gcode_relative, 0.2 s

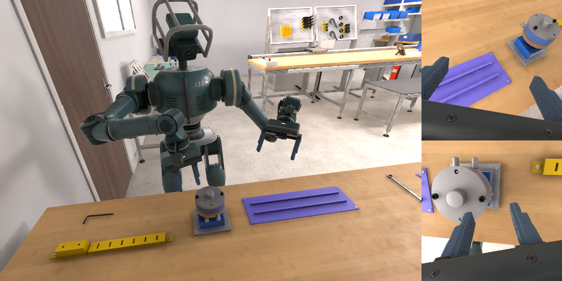R 515 -20 166, 12 13 -98, 24 -96 -10, 48. L 431 294 194, 64 -50 -58, -62 -78 -1, 110. Base. Camera 1036 -2 604, -87 10 -48, 13 99 -4

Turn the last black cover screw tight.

T1 G91 G1 X-8.0 Y-18.3 Z11.6 A3.6 B-5.3 C4.9 S87.8
